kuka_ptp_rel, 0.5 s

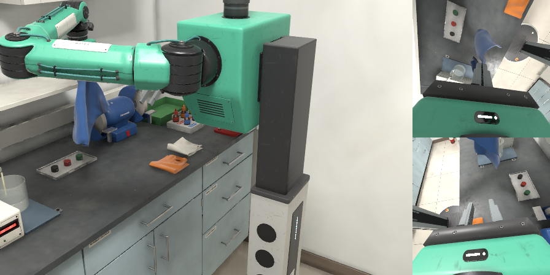R joints 72 60 -91 107 125 -42 -67, 535 -163 274, 2 80 -60, 100 -3 0, 36. L joints 94 33 -82 100 96 -95 -14, 583 109 441, 2 -7 -100, -99 -15 -1, 2. Torso joints 800. Base. Camera -547 1127 832, 48 -78 -39, -85 -53 1

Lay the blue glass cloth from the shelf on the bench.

R: PTP_REL {A1 -1.38, A2 -2.04, A3 1.19, A4 -0.92, A5 4.49, A6 2.66, A7 -3.17}
L: PTP_REL {A1 -1.22, A2 -3.33, A3 -1.69, A4 1.15, A5 -1.44, A6 -1.30, A7 -8.58}
L: GRIP(0.0)
